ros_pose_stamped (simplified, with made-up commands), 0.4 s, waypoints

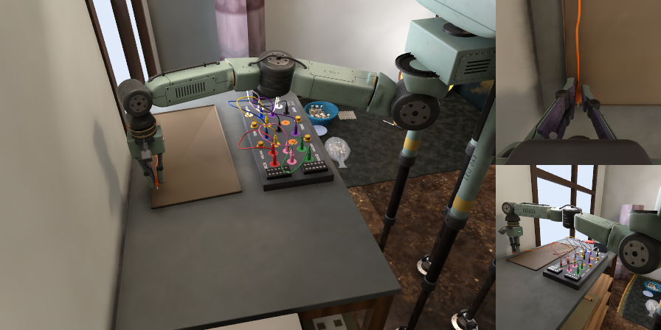R 909 -44 58, 0 0 -100, -100 -5 0, 10. Base. Camera 761 781 728, -10 -77 -63, -98 17 -5
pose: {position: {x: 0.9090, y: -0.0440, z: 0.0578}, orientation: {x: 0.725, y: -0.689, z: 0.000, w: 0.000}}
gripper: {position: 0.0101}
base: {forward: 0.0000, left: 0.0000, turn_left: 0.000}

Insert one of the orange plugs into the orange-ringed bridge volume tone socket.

pose: {position: {x: 0.8566, y: -0.0662, z: 0.1121}, orientation: {x: 0.845, y: -0.534, z: 0.028, w: 0.015}}
gripper: {position: 0.0079}
